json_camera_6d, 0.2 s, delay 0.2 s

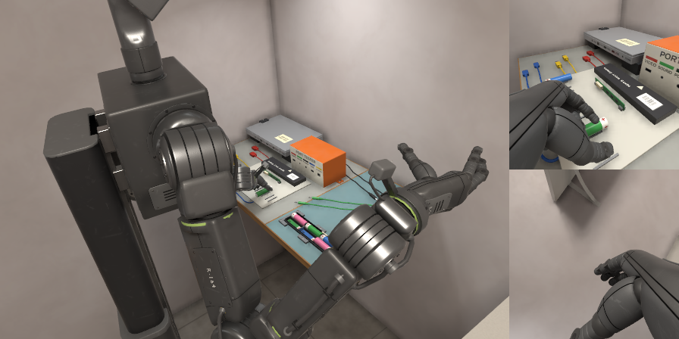R 269 -26 558, 24 -64 73, 97 10 -23, 81, tips 13 -10 103, 18 89 104, 3 90 105, -11 90 102, -24 88 86. L 44 56 1326, 67 46 59, 39 45 -80, 16, tips 13 -19 105, 13 -59 105, 6 -37 62, -8 -34 55, -18 -32 50. Base. Camera 805, -12 -84 -52
{"right": {"position": [0.269, -0.026, 0.558], "rotation": [-0.071, -0.758, -0.648, 0.968, 0.104, -0.228], "gripper": 0.081, "thumb": [0.013, -0.010, 0.103], "index": [0.018, 0.089, 0.104], "middle": [0.003, 0.090, 0.105], "ring": [-0.011, 0.090, 0.102], "little": [-0.024, 0.088, 0.086]}, "left": {"position": [0.044, 0.056, 1.326], "rotation": [0.634, -0.764, -0.123, 0.392, 0.454, -0.800], "gripper": 0.016, "thumb": [0.013, -0.019, 0.105], "index": [0.013, -0.059, 0.105], "middle": [0.006, -0.037, 0.062], "ring": [-0.008, -0.034, 0.055], "little": [-0.018, -0.032, 0.050]}, "base": [0.000, 0.000, 0.000]}

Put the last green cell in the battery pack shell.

{"right": {"position": [0.269, -0.026, 0.558], "rotation": [-0.072, -0.758, -0.648, 0.968, 0.103, -0.228], "gripper": 0.081, "thumb": [0.013, -0.010, 0.103], "index": [0.018, 0.089, 0.104], "middle": [0.003, 0.090, 0.105], "ring": [-0.011, 0.090, 0.102], "little": [-0.024, 0.088, 0.086]}, "left": {"position": [0.029, 0.057, 1.360], "rotation": [0.555, -0.831, -0.016, 0.548, 0.381, -0.745], "gripper": 0.016, "thumb": [0.013, -0.020, 0.105], "index": [0.013, -0.060, 0.106], "middle": [0.006, -0.037, 0.061], "ring": [-0.008, -0.034, 0.055], "little": [-0.018, -0.032, 0.050]}, "base": [0.000, 0.000, 0.000]}
